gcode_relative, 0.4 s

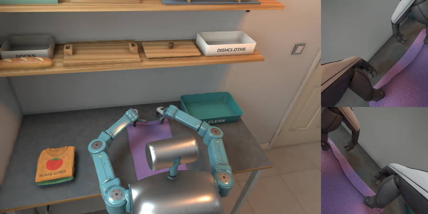R 779 -86 827, 17 3 -99, 97 19 17, 48, tips 15 15 124, 21 78 125, 4 78 125. L 780 83 827, 16 -3 -99, -97 15 -16, 48, tips 15 -16 124, 21 -78 125, 4 -78 125. Base. Camera -387 235 1950, 74 -20 -64, -21 -98 7

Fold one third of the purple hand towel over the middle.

T1 G91 G1 X23.7 Y-0.5 Z0.7 A0.6 B-2.7 C0.0 S48.2
T2 G91 G1 X22.3 Y1.5 Z1.0 A-0.4 B-2.9 C0.1 S47.8
